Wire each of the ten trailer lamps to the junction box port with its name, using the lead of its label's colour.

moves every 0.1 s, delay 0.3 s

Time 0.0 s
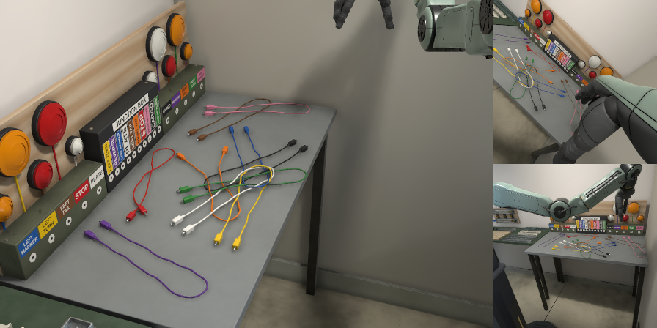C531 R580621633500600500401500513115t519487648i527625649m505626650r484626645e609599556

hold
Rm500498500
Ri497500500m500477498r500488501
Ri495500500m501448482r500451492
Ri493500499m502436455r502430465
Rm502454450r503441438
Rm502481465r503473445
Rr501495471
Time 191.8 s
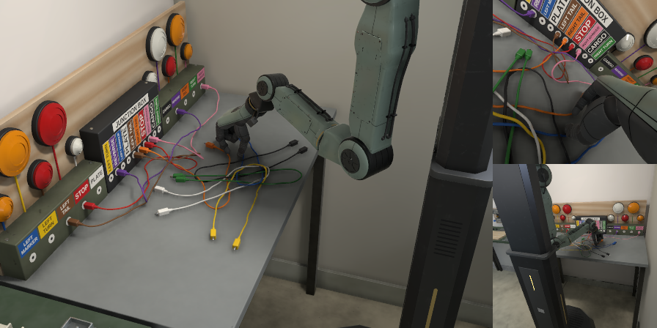C531 R488709608503600506412500548010t520537648i520580649m508552590r487549580e567662526

Ri500498500
Ri500497500
Ri500497500
Ri500497500
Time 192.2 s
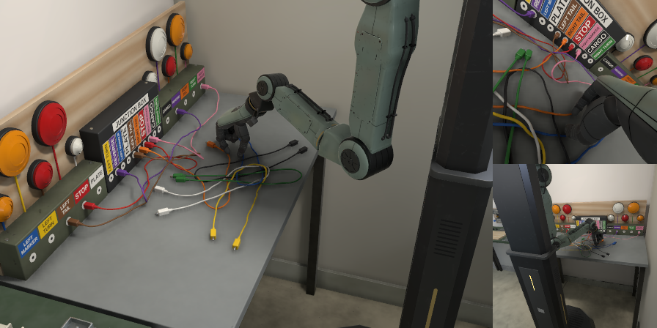C531 R488709608503600506412500548009t520537648i521579650m508552590r487549580e567662526

Ri500496500
R500500500
hold
R500499500i500497499
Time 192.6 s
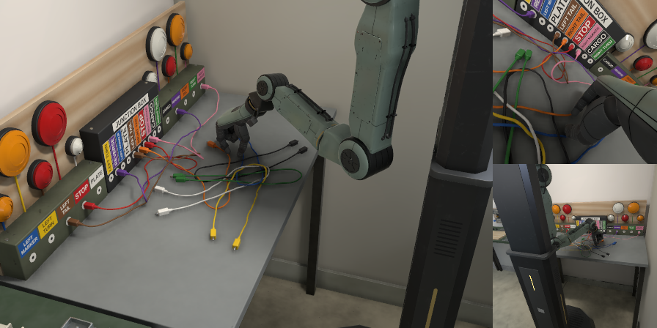C531 R488709608503600506412500548009t520537648i520577650m508552590r487549580e567662526

R500497500t500499500i500499499
R500495500t500498500i500502499
R500493500
R499488500i500503500
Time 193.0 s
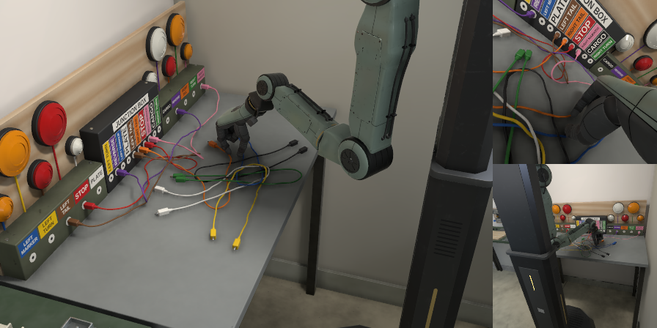C531 R488708608503600506412500548007t520537649i521574650m508552590r487549580e567662526

R497483499
R493479498
R491479497
R492483497
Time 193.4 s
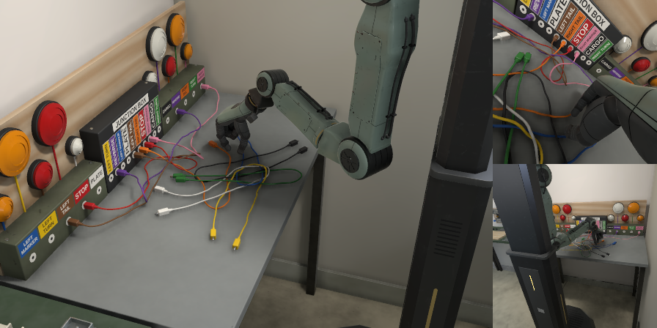C531 R488705608503600506412500548010t520535649i521576649m508552590r487549580e566662527

R494489498
R496495500
R499498500
hold
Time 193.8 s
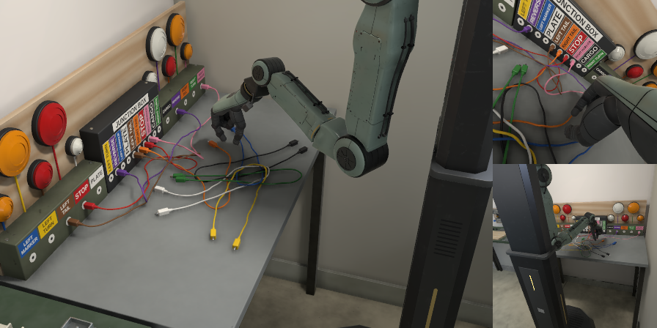C531 R485697607503600506412500548010t519535649i521577650m508552590r487549580e564662529

hold
R499500499500498500500
R498500498501496500500
R496499496502493499500
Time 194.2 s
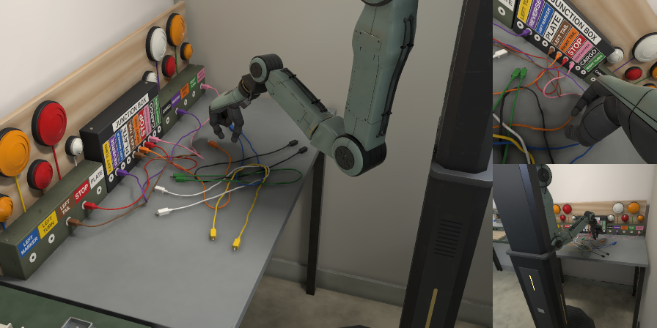C531 R484695607503600506412500548010t519535649i521577650m508552590r487549580e564662530

R494499494503489499500
R492499493504486499500
R492499492504485499500
R492498491504484499500
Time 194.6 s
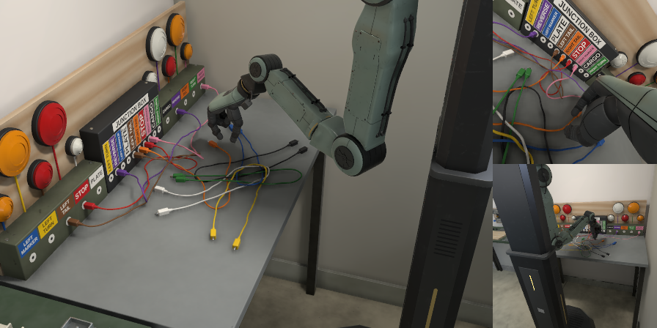C531 R483695606504600509409500540010t519535649i521577650m508552590r487549580e563662530

R492498491505484499500
R492498492505484500500
R492498492504484500500
R492499492504484500500
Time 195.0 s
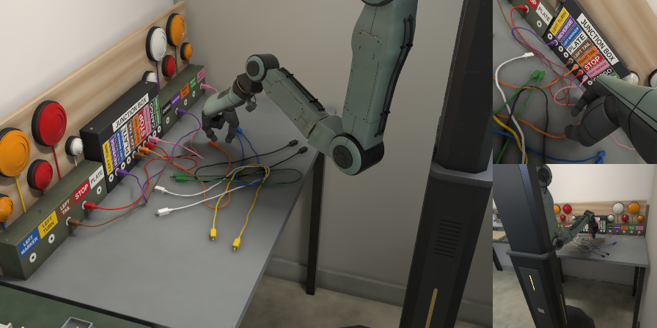C531 R479694603503599516402500518010t519535649i521577650m508552590r487549580e562662531

R492499492504484500500
R492499491504484501500
R493499491504484502500
R493500492505484502500
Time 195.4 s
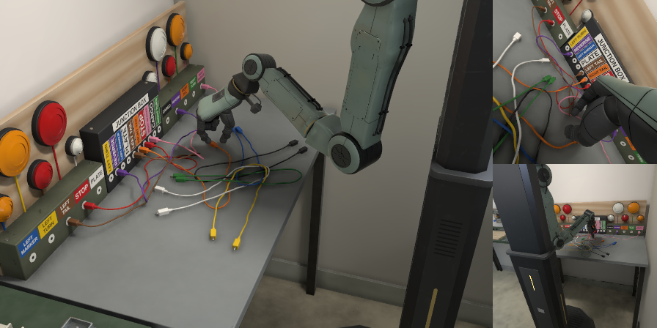C531 R475693600498597524400500493010t520535649i521577650m508552590r487549580e561662532

R493500492505484501500
R493501492504484501500
R492501492503484502500
R492500493504484503500
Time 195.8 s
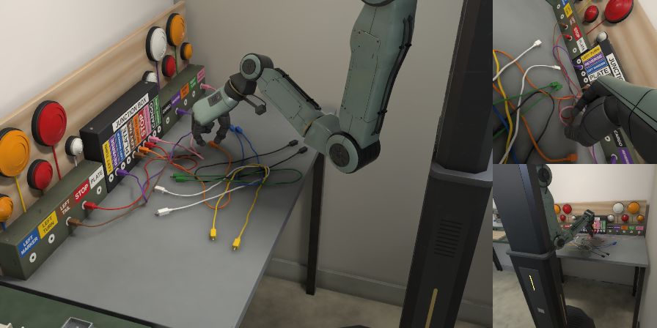C531 R471693596490595530405500469010t519535649i521577650m508552590r487549580e561662533

R493500493504484503500
R494500492503484503500
R493500492503484503500
R493500493503484503500
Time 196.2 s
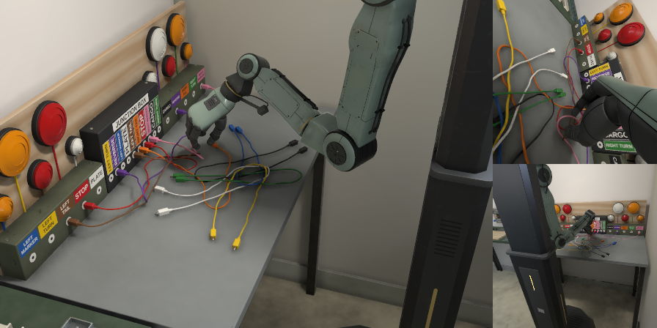C531 R467693593480592532415500447010t519535649i521577650m508552590r487549580e559662534

R493501493503484504500
R493501494503484504500
R493502493502484504500
R493502493502484504500
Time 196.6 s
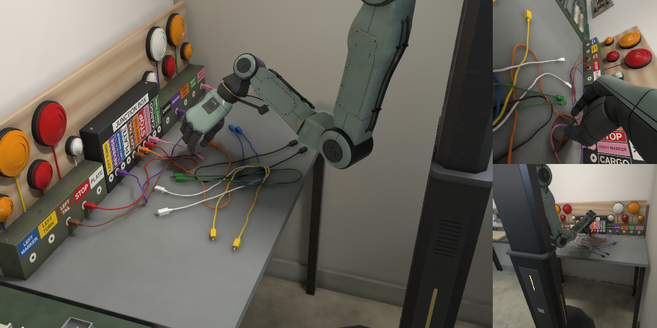C531 R464693590467589531431500428010t520535649i521577650m508552590r487549580e557661537

R493502494502484504500
R493503494502484504500
R492504494502484504500
R492504493501484504500
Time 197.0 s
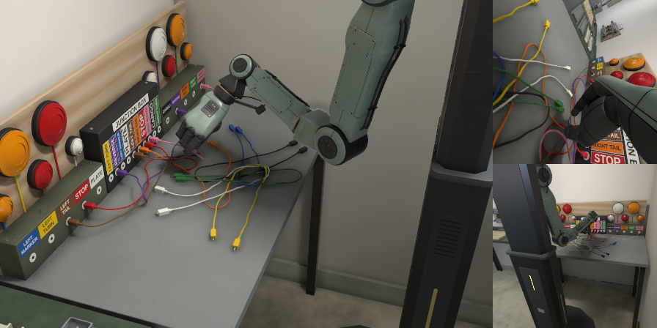C531 R460694587455586525451500413010t520535649i521577650m508552590r487549580e554660540

R493504494501484505500
R493503494501484505500
R493504494500485504500
R493503495500486504500
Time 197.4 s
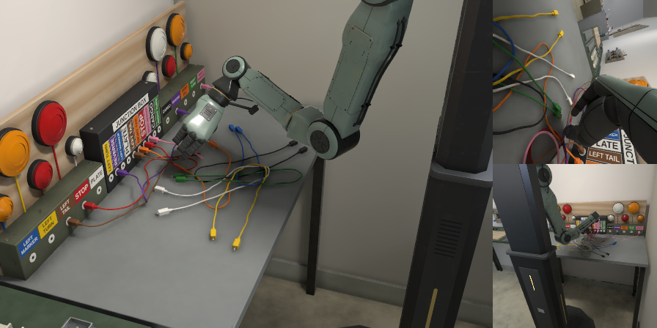C531 R456695584445582515474500403010t520535649i521577650m508552590r487549580e550659544

R494503496500488504500
R496502497500491503500
R498501498500495501500
R499500499500498500500
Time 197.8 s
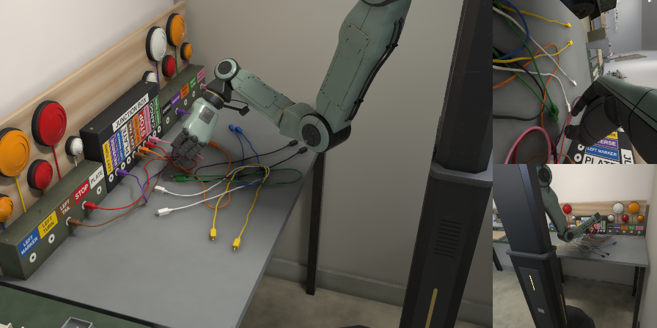C531 R452697581437577502496500400010t520535649i521577650m508552590r487549580e546657548

hold
R500500500
hold
R499501500
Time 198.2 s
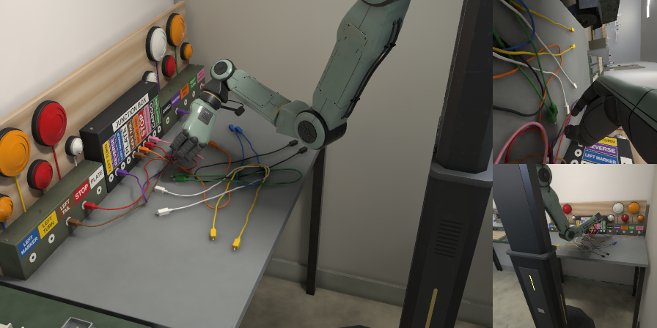C531 R451697580435576498503500400010t520535649i521577650m508552590r487549580e543656550

R494507501500502500500
R489513502500503500500
R485518503500504500500
R484521503500505500500
R490519502
R499515499501501500500
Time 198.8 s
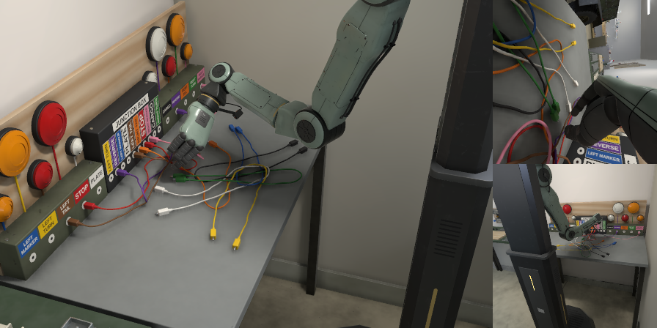C531 R449700580436576499501500400010t520535649i521577650m508552590r487549580e542656551

R504508496
R507504493
R508501493
R509500495
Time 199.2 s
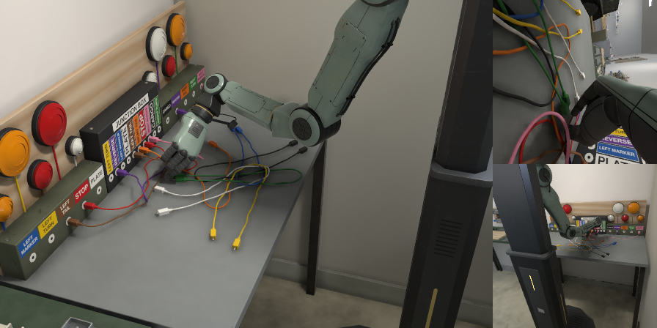C531 R445708581436577502496500400010t519535649i521577650m508552590r487549580e540655552

R510500498
R511500500
R509501501
R506503501
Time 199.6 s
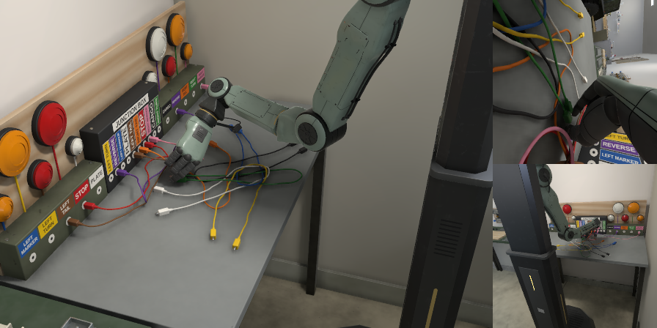C531 R448709579436577503496500400010t520535649i521577650m508552590r487549580e544657549

R503502500
R501501500i499500501
hold
hold
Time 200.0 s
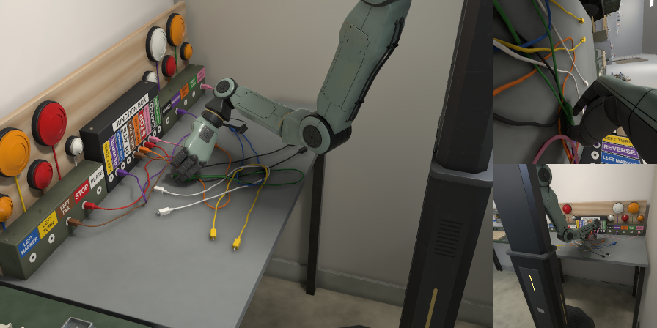C531 R452710579436577503496500400010t520535649i521577650m508552590r487549580e546658547

hold
hold
R499500500t500502500i500499500
R499498500t500505500
